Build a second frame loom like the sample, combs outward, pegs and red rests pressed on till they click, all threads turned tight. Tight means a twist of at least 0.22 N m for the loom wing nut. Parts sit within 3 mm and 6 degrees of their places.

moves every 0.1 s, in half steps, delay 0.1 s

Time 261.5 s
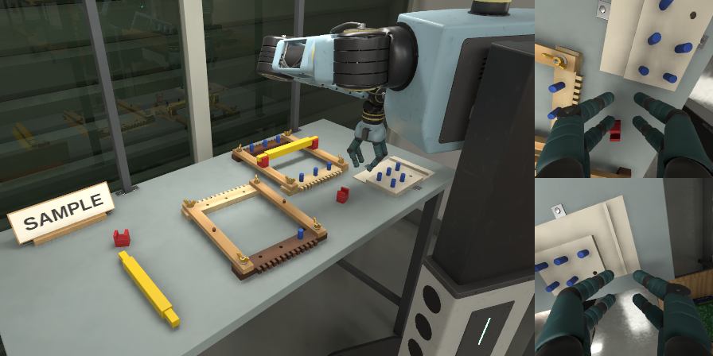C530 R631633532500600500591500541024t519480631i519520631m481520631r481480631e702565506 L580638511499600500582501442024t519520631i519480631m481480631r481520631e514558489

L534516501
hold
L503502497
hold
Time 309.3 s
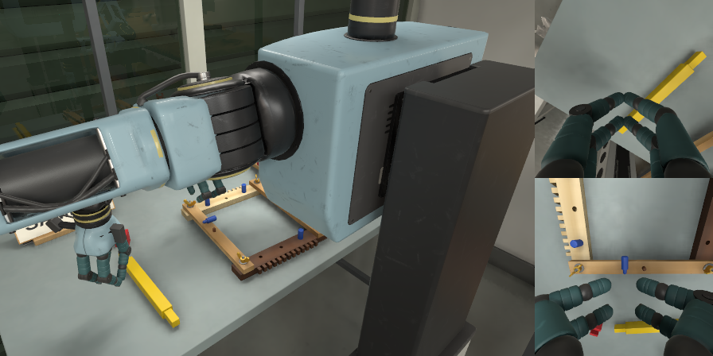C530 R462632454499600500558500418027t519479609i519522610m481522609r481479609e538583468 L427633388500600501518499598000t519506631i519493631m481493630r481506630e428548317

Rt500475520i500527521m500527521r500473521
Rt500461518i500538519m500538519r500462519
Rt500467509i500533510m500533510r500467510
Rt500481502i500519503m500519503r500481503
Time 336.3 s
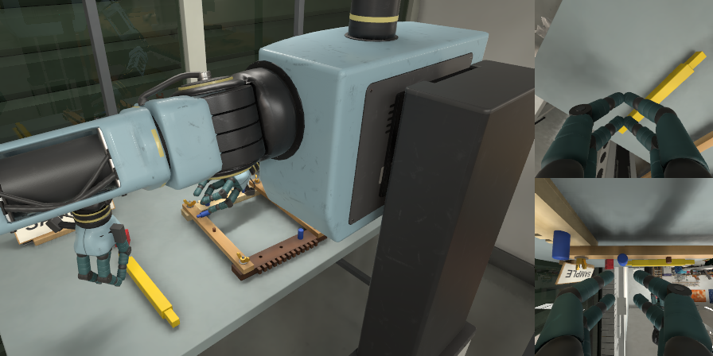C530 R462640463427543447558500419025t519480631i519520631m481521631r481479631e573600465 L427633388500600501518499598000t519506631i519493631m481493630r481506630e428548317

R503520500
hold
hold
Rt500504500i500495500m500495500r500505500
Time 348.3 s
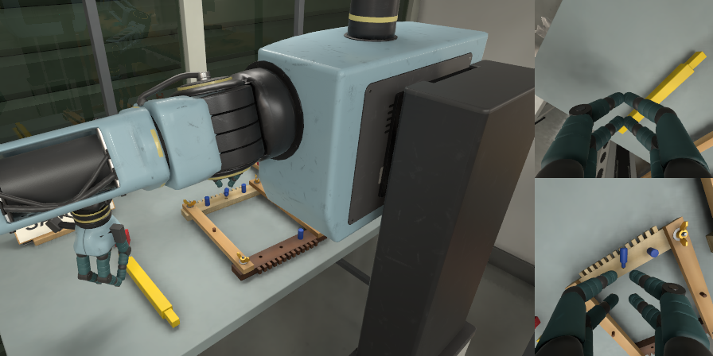C530 R473636487500600500600500506019t518482631i519517632m481517631r481483631e549571484 L427633388500600501518499598000t519506631i519493631m481493630r481506630e428548317

R503548506
R503544500
hold
R504510498
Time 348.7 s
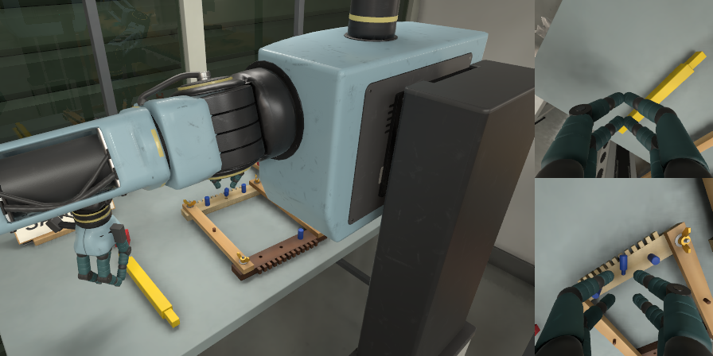C530 R473641489501600500600499504024t518480631i519520631m481520631r481480631e548572483 L427633388500600501518499598000t519506631i519493631m481493630r481506630e428548317

hold
R503500500
hold
hold
R503508500
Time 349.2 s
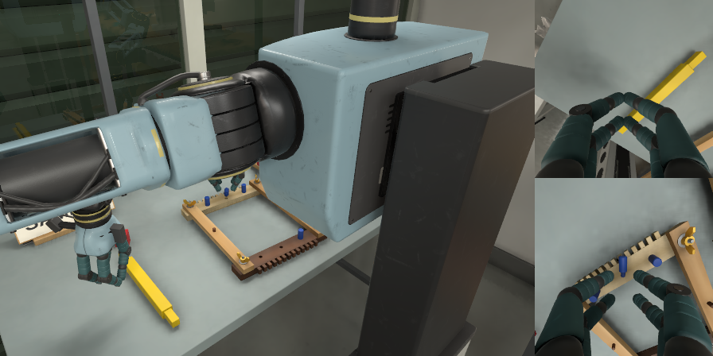C530 R473643489501600500600499504024t518480631i519520631m481520631r481480631e548573482 L427633388500600501518499598000t519506631i519493631m481493630r481506630e428548317

R503520500
R503532500
R501538499
R501538499
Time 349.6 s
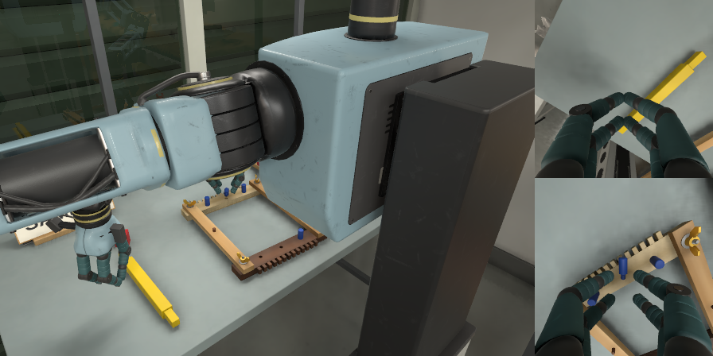C530 R473645489501600500600499504024t518480631i519520631m481520631r481480631e547573481 L427633388500600501518499598000t519506631i519493631m481493630r481506630e428548317

R503532500
R503520500
hold
hold
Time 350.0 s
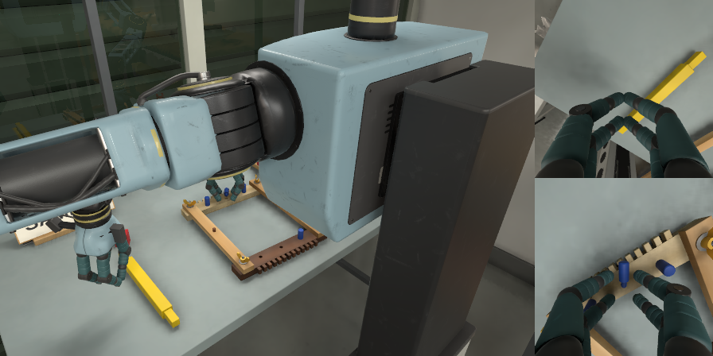C530 R473651489501600500600499504024t518480631i519520631m481520631r481480631e546575479 L427633388500600501518499598000t519506631i519493631m481493630r481506630e428548317

Rt500505500i500494500m500495500r500505500
hold
Rt500505500m500495500r500506500
Rt500505500i500494500m500495500r500506500
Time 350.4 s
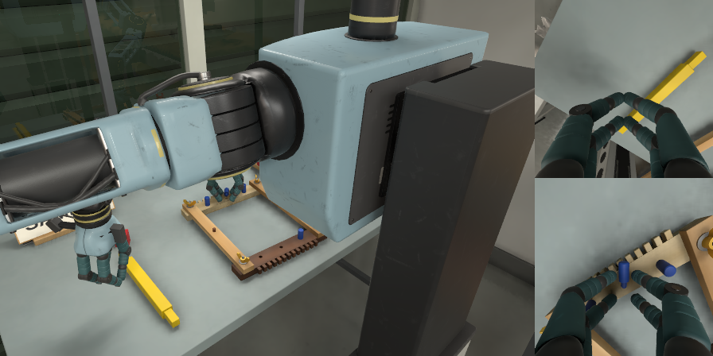C530 R473651489500600500600500504017t518484631i519517632m481517631r481483631e546575479 L427633388500600501518499598000t519506631i519493631m481493630r481506630e428548317

Rt500505500i500494500m500495500r500506500
Rt500505500i500494500m500495500r500506500
Rt500500499i500499500m500495500r500506500
R503504500499500501500i500499499m500495500r500506500
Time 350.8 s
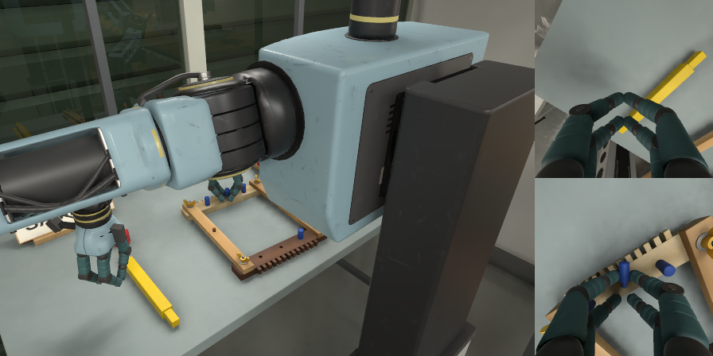C530 R473651489501600500600499504010t518488632i519514632m481511631r481489631e546575479 L427633388500600501518499598000t519506631i519493631m481493630r481506630e428548317

Rm500495500r500506500
Ri500497499m500499499r500501499
Rt500504499i500491497m500495497r500504497
Rt500506498i500489496m500493496r500507496
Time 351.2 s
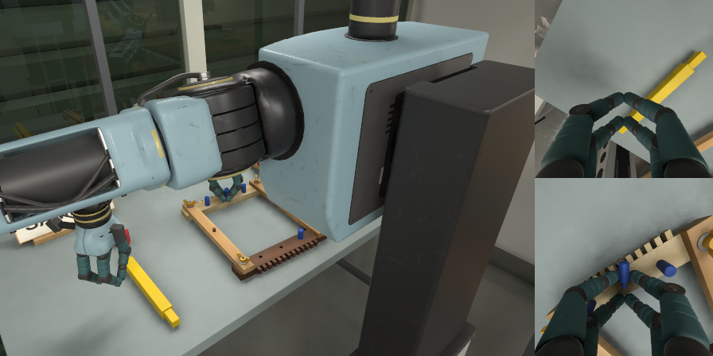C530 R473651489500600500600500504012t518486631i519514631m481508631r481493631e546575479 L427633388500600501518499598000t519506631i519493631m481493630r481506630e428548317

R503502500
Ri500491497
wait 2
R503486500
R503470500
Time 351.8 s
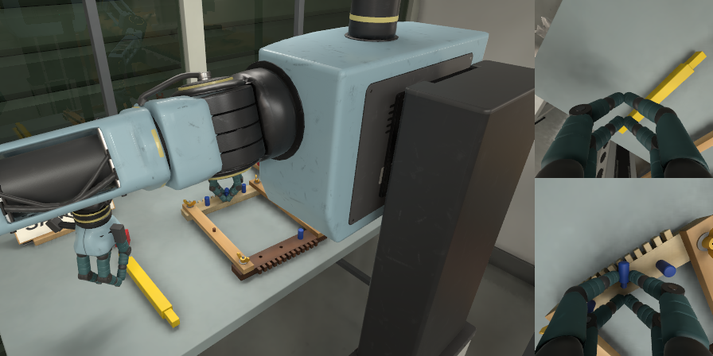C530 R473651489500600500600500504009t518488630i519513631m481507630r481494630e546576479 L427633388500600501518499598000t519506631i519493631m481493630r481506630e428548317

R500444497500502500500e510488512
R498428490500504500500
R492436476500514500500
R486456465500524500500
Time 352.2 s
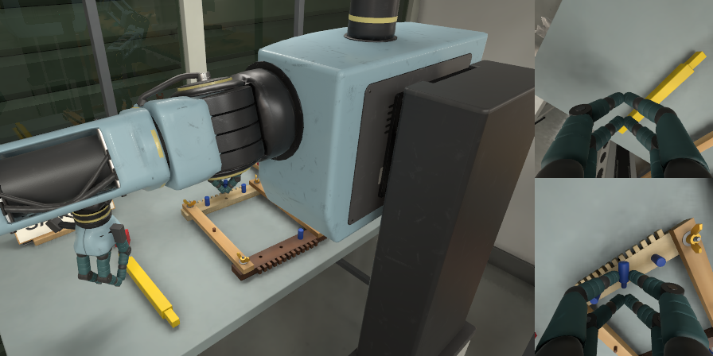C530 R472642489500600500600500503009t518488630i519513631m481507630r481494630e548574481 L427633388500600501518499598000t519506631i519493631m481493630r481506630e428548317

R478478456500538500500
R475490453500546500500
R477498451499550499500
R477500451499552501500
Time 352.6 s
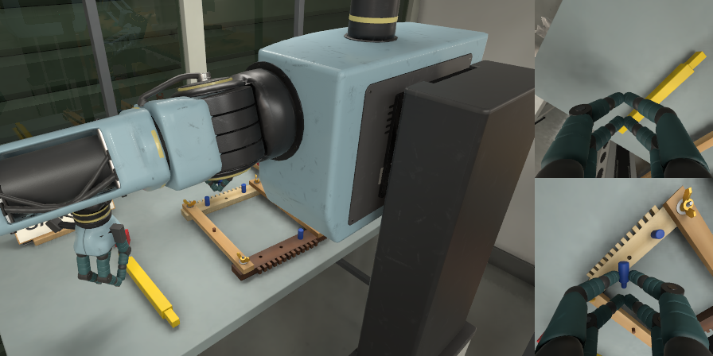C530 R468638480500600500597500477009t518488630i519513631m481507630r481494630e544574480 L427633388500600501518499598000t519506631i519493631m481493630r481506630e428548317

R478500453499552501500
R479498451499552501500
R478498450500550500500
R477498451500550500500
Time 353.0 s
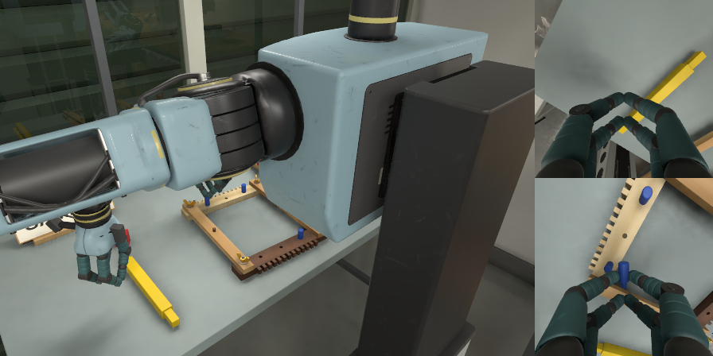C530 R464639473500600500588500452009t518488630i519513631m481507630r481494630e541575477 L427633388500600501518499598000t519506631i519493631m481493630r481506630e428548317

R477500451500552500500
R478502453499552501500
R478512453499546501500
R480524454500538500500
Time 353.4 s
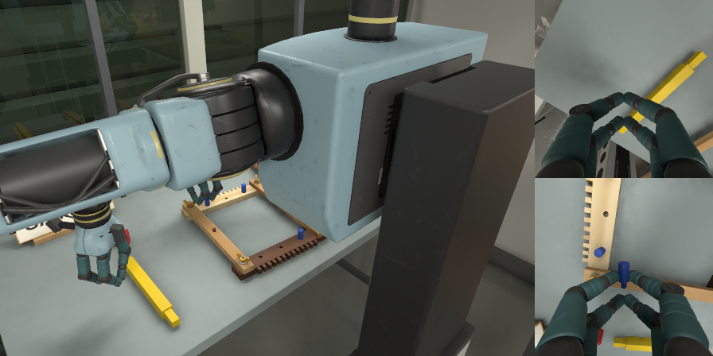C530 R460639465500600500569500428009t518488630i519513631m481507630r481494630e537576472 L427633388500600501518499598000t519506631i519493631m481493630r481506630e428548317

R483532465500526500500
R490532475500516500500
R498522487
R501510496
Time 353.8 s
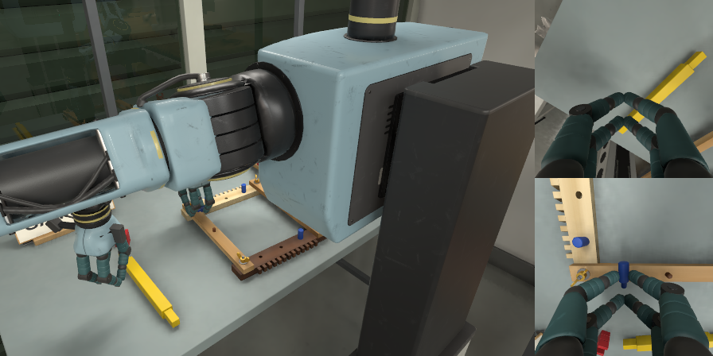C530 R457644459500600500558500418009t518488630i519513631m481507630r481494630e533578467 L427633388500600501518499598000t519506631i519493631m481493630r481506630e428548317

R503502500
hold
hold
R503504500
R503510503501500501500
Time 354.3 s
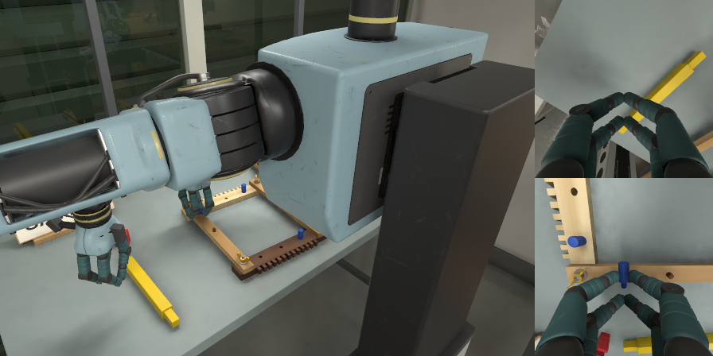C530 R457645459500600500557500418009t518488630i519513631m481507630r481494630e532578466 L427633388500600501518499598000t519506631i519493631m481493630r481506630e428548317

R503514503
R504514501t500504499i500494498m500495498r500505498
Rt500501499i500498499m500498499r500502499
R503504500t500499500i500501500m500501500r500499500
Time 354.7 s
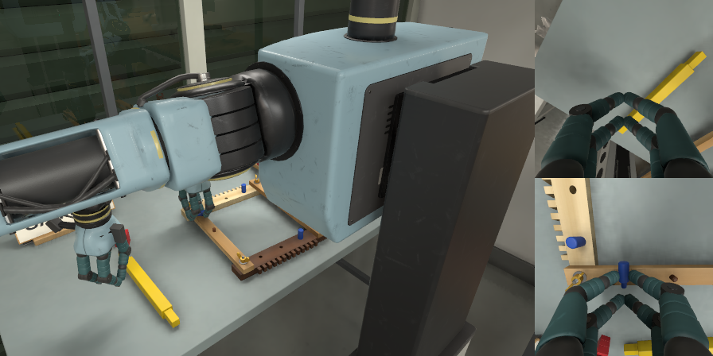C530 R457647459500600500557500418009t518487630i519513631m481507630r481494630e532579465 L427633388500600501518499598000t519506631i519493631m481493630r481506630e428548317

Rt500497500i500503500m500503500r500497500
Rt500495500i500505500m500505500r500495500
Rt500491500i500509499m500512500r500487500
Rt500495501i500506500m500511501
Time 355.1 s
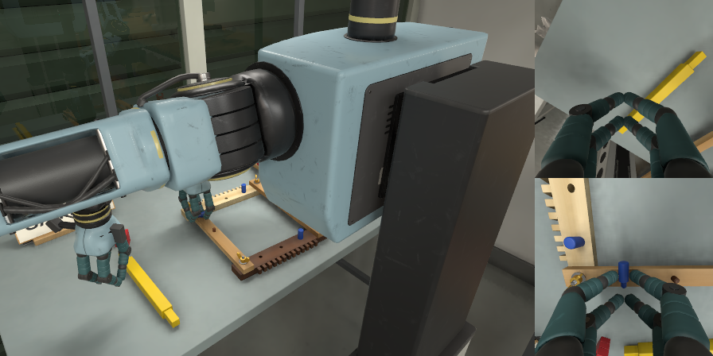C530 R457648459500600500557501418015t518484630i519516631m481509630r481492630e532579465 L427633388500600501518499598000t519506631i519493631m481493630r481506630e428548317

Ri500503500r500491501
hold
Rm500502500
hold
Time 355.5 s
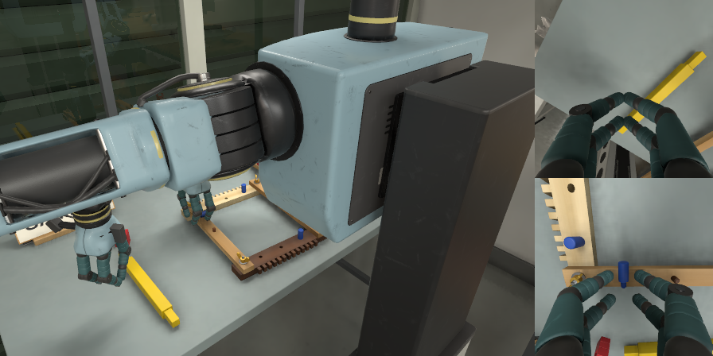C530 R457648459500600500557501418026t518479631i519521631m481521631r481480631e532579465 L427633388500600501518499598000t519506631i519493631m481493630r481506630e428548317

Rr500499500
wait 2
R504490498i500499500
R504476498
R504454501
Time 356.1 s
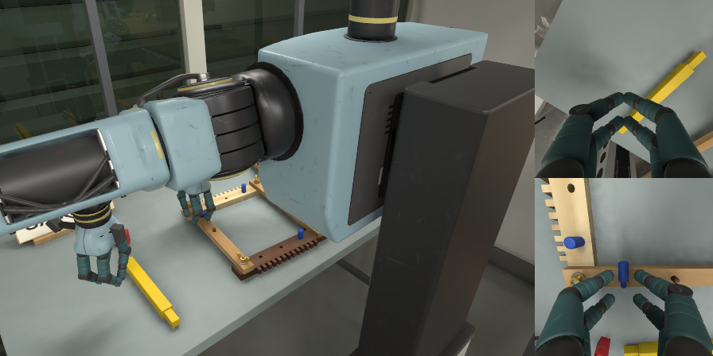C530 R457648459500600500557501418026t518479631i519521631m481521631r481479631e532579465 L427633388500600501518499598000t519506631i519493631m481493630r481506630e428548317

R506436503496500504500
R512428508487500518500
R520432513475500534500e579518553
R525454514467500545500
